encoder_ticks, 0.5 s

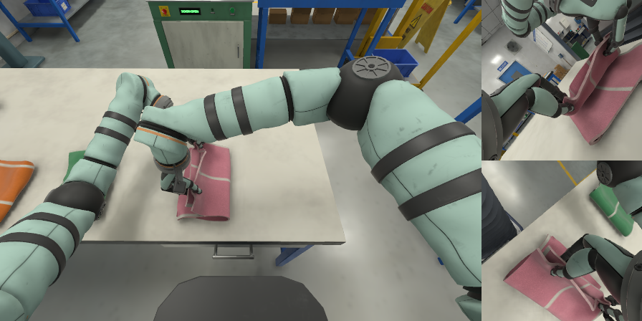R joints 105 12 -87 88 -112 83 164, 369 115 866, 0 -51 -86, 1 86 -51, 2, tips 11 27 106, 14 42 105, 1 41 107. L joints 53 26 -11 69 141 -128 -32, 518 117 867, -15 -38 -91, 32 85 -41, 0, tips 17 -30 105, 19 -45 106, 4 -42 105. Torso joints 199. Base. Head 0 46. Camera 167 1 1306, 56 0 -83, 0 -100 0
3244,2189,1059,3053,776,2991,3909,2,11,27,106,14,42,105,1,41,107,2655,2343,1926,2828,3652,587,1687,0,17,-30,105,19,-45,106,4,-42,105,199,0,0,2048,2048,2568

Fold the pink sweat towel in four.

3240,2105,1027,2946,782,3006,3873,0,15,51,97,16,31,100,4,33,102,2672,2342,1915,2705,3729,516,1615,0,14,-50,98,16,-29,100,4,-37,102,199,0,0,2048,2048,2567
